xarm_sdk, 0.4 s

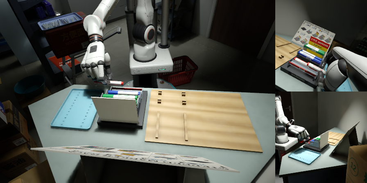R 521 -192 84, 33 20 -92, 94 -16 30, 1, tips 25 49 155, 26 81 157, 9 62 92, -14 58 83, -31 59 75. Base. Camera 1128 -48 593, -73 -2 -69, 4 100 -7
arm.set_servo_cartesian([520.9, -192.0, 83.7, 162.0, -13.8, 84.9])
arm.set_gripper_position(7)
arm.move_thumb(24.7, 49.0, 154.7)
arm.move_index(25.7, 80.8, 156.9)
arm.move_middle(9.3, 62.1, 91.9)
arm.move_ring(-14.4, 58.3, 82.6)
arm.move_little(-30.8, 58.5, 74.7)
base.move(0.0, 0.0, 0.0)

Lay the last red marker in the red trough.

arm.set_servo_cartesian([532.7, -116.2, 81.3, 156.2, -13.9, 86.6])
arm.set_gripper_position(0)
arm.move_thumb(24.7, 52.5, 153.1)
arm.move_index(26.5, 77.5, 155.5)
arm.move_middle(9.3, 62.7, 91.8)
arm.move_ring(-14.8, 59.7, 82.0)
arm.move_little(-30.0, 58.1, 74.8)
base.move(0.0, -0.1, 0.0)
